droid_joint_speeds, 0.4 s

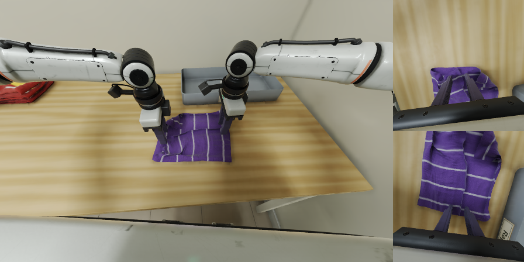R joints 97 25 -101 95 93 -80 -28, 475 -81 35, 6 1 -100, 99 13 6, 36. L joints 102 37 -105 112 93 -79 -9, 423 139 35, 5 1 -100, 99 13 5, 39. Torso joints 275. Base. Head 3 53. Camera 144 4 436, 60 3 -80, 5 -100 0

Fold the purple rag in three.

[-0.07, -0.01, -0.03, -0.01, -0.07, 0.05, 0.01, 0.72, -0.08, -0.01, -0.04, -0.01, -0.09, 0.06, 0.02, 0.69, 0.000, 0.000, 0.000, 0.000, 0.00, 0.00]
